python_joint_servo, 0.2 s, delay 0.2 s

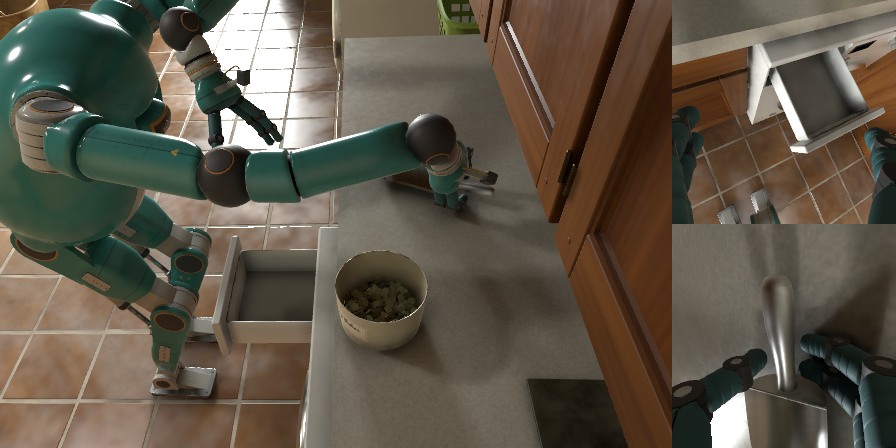R joints 107 47 -50 36 -82 74 -53, 770 -202 25, 34 49 -80, -37 -72 -59, 25, tips 0 -22 145, 12 21 146, -12 19 146. L joints 139 31 -78 117 -105 71 10, 387 -168 87, 43 -41 -81, -45 -87 20, 126, tips 0 75 145, 12 -74 147, -12 -74 147. Torso joints 371. Camera 594 -953 677, -5 71 -70, 100 3 -5
right.servo_j([1.861, 0.822, -0.870, 0.624, -1.439, 1.294, -0.925])
right.gripper.move(0.025)
right.move_thumb(0.000, -0.022, 0.145)
right.move_index(0.012, 0.021, 0.146)
right.move_middle(-0.012, 0.019, 0.146)
left.servo_j([2.430, 0.545, -1.361, 2.042, -1.830, 1.245, 0.176])
left.gripper.move(0.126)
left.move_thumb(0.000, 0.075, 0.145)
left.move_index(0.012, -0.074, 0.147)
left.move_middle(-0.012, -0.074, 0.147)
torso.move(0.371)

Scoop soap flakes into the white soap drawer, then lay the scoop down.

right.servo_j([1.857, 0.837, -0.868, 0.647, -1.437, 1.298, -0.914])
right.gripper.move(0.014)
right.move_thumb(0.000, -0.015, 0.145)
right.move_index(0.012, 0.015, 0.146)
right.move_middle(-0.012, 0.014, 0.146)
